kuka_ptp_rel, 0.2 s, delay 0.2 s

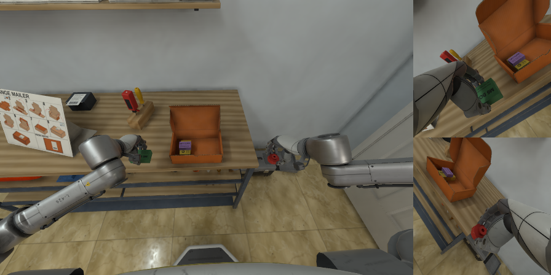R joints 48 88 -92 136 6 -38 82, 471 -296 954, 4 1 -100, 92 38 4, 32, tips 15 26 134, 25 74 135, 6 74 135, -11 68 131. L joints 14 52 -39 135 15 -81 59, 514 250 948, 5 0 -100, -100 6 -5, 44, tips 13 -19 134, 26 -79 135, 7 -79 135, -11 -79 132. Torso joints 811. Base. Head -3 50. Camera 131 -4 1505, 64 -3 -77, -5 -100 0

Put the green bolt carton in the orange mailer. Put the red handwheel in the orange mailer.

R: PTP_REL {A1 -0.08, A2 -0.04, A3 0.01, A4 -0.06, A5 -0.10, A6 0.02, A7 0.05}
R: GRIP(16.4)
L: PTP_REL {A1 3.98, A2 -5.89, A3 -4.48, A4 -2.61, A5 -2.96, A6 -3.92, A7 1.93}
L: GRIP(29.2)
